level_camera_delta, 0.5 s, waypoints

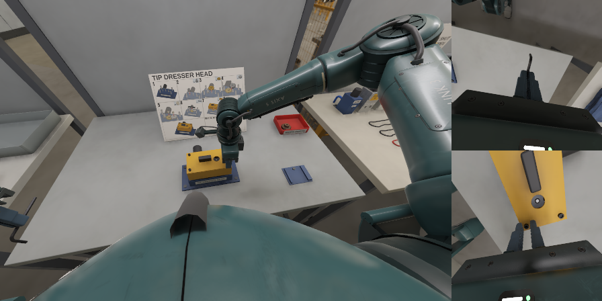R 9 436 311, 0 100 0, -9 0 100, 16. L -459 350 94, 0 100 0, -98 0 -18, 4. Base. Head -10 50. Camera 1398, 0 77 64, 100 0 0

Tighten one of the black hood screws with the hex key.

R499500500500362500500 L500500500500500500497 B500500500 E500500
